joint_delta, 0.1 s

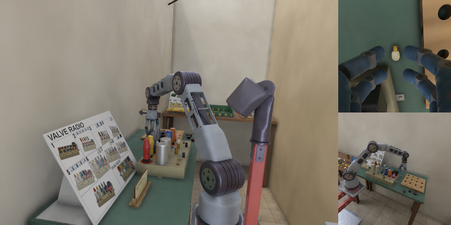R joints 53 35 74 0 72 46, 710 -511 55, 0 1 -100, -15 -99 -1, 23, tips 19 -20 147, 18 19 146, -18 19 147, -18 -19 147. Torso joints 217. Base. Camera 406 777 426, 15 -97 -18, -99 -16 4

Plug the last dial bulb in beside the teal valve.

R499513526500461470499t500500500i500499500m500500500r500500500
